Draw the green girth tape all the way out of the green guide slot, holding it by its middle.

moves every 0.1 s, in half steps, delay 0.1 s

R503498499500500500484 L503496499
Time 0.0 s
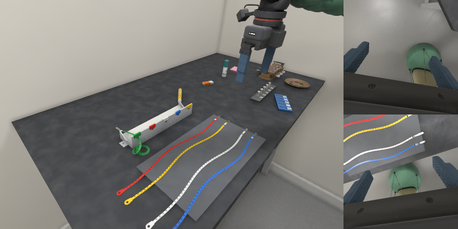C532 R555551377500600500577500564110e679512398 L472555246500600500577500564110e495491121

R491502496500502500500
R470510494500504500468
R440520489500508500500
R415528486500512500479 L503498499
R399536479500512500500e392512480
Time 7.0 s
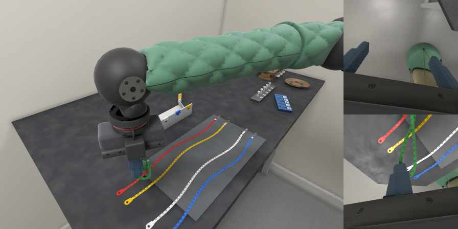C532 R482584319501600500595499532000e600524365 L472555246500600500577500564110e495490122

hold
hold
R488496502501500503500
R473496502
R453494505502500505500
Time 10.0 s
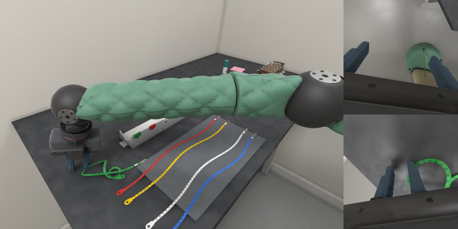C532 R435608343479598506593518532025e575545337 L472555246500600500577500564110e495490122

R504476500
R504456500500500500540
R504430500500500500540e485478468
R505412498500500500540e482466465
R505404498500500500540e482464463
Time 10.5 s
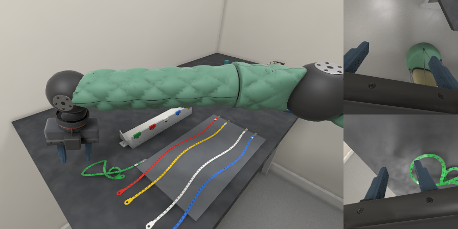C532 R435598343479598506593518532059e575541337 L472554246500600500577500564110e495490122

R505410498500500500540e481468460
R504428500500500500524e481478460
R504452500
R504476500
hold
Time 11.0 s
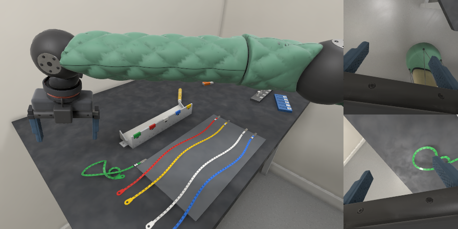C532 R435581342479598506593518532110e575530336 L472555246500600500577500564110e495490122

hold
hold
hold
hold
hold
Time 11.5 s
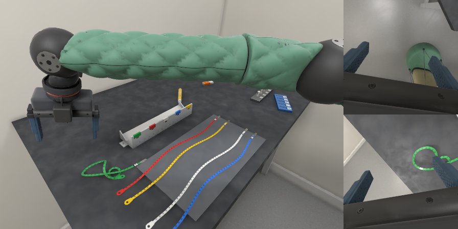C532 R435581343479598506593518532110e575530336 L472555246500600500577500564110e495490122

hold
hold
hold
hold
hold
hold
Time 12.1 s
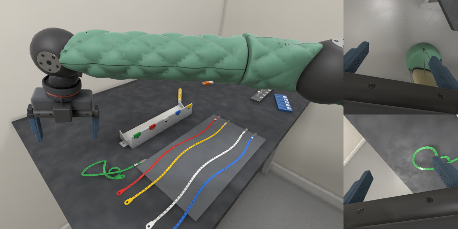C532 R435581343479598506593518532110e575530336 L472555246500600500577500564110e495490122

hold
hold
hold
hold
hold
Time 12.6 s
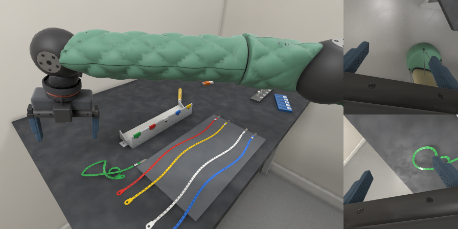C532 R435581343479598506593518532110e575530336 L472555246500600500577500564110e495490122

hold
hold
hold
hold
hold
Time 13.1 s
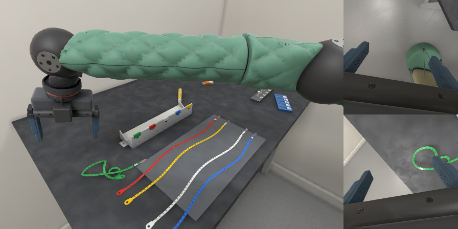C532 R435581343479598506593518532110e575530336 L472555246500600500577500564110e495490122

done
